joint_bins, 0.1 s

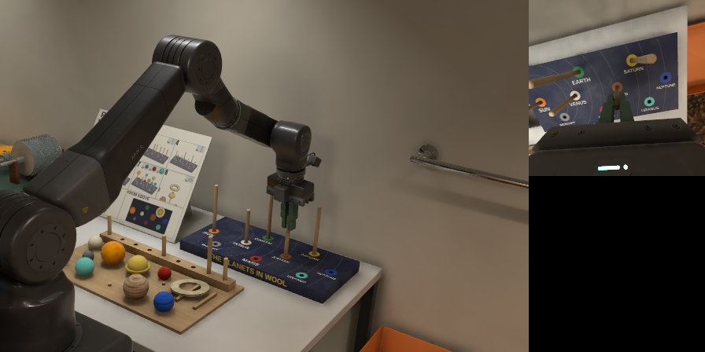R joints 2 66 48 0 61 6, 759 -95 118, 9 -1 -100, -15 -99 0, 9. Torso joints 534. Base. Camera -483 -713 731, 82 46 -34, 51 -86 7

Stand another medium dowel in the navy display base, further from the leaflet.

128 129 128 128 127 128 0 128 128 128 128
